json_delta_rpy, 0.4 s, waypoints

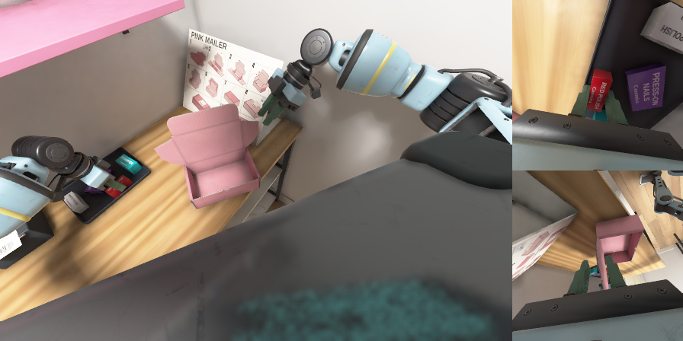R 535 -215 984, 6 59 -81, -100 2 -5, 30. L 581 287 831, 8 -12 -99, 79 61 -1, 28. Base. Camera 150 -27 1354, 50 -21 -84, -38 -92 0

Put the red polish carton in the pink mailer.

{"right": {"position": {"x": 0.0, "y": -0.1, "z": 0.0}, "rotation": {"roll": 0.1, "pitch": 0.0, "yaw": 0.0}}, "left": {"position": {"x": -1.3, "y": -0.6, "z": 25.3}, "rotation": {"roll": 0.0, "pitch": 0.0, "yaw": 0.5}, "grip": 0.23}, "base": {"forward": -0.1, "left": -0.2, "turn_left": 0.0}}
